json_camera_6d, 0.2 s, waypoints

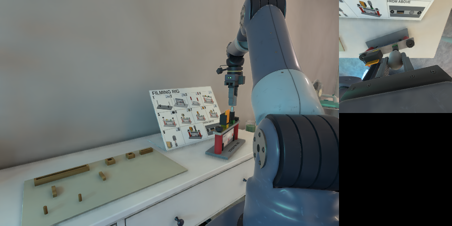R 293 -56 869, 1 98 21, 61 -18 78, 35. Base. Camera 1263, -1 -98 -21
{"arm": {"position": [0.293, -0.056, 0.869], "rotation": [-0.796, -0.119, 0.594, 0.606, -0.175, 0.776], "gripper": 0.035}, "base": [0.000, 0.000, 0.000]}

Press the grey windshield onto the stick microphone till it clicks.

{"arm": {"position": [0.293, -0.052, 0.869], "rotation": [-0.796, -0.122, 0.593, 0.606, -0.176, 0.776], "gripper": 0.025}, "base": [0.000, 0.000, 0.000]}
